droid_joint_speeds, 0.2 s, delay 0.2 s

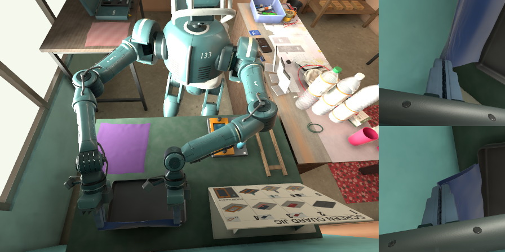R joints 91 23 -94 56 -104 42 114, 753 -139 157, 71 23 -67, -64 -18 -74, 2. L joints 101 13 -109 71 -125 69 -3, 685 96 161, 72 22 -66, -63 -19 -75, 2. Torso joints 290. Base. Camera 692 115 798, -48 -8 -87, -23 97 4

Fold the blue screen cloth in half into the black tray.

[-0.08, 0.03, -0.03, 0.06, -0.09, -0.08, 0.08, 1.00, -0.08, -0.01, -0.04, 0.03, -0.09, -0.03, 0.10, 1.00, 0.000, 0.000, 0.000, 0.00]
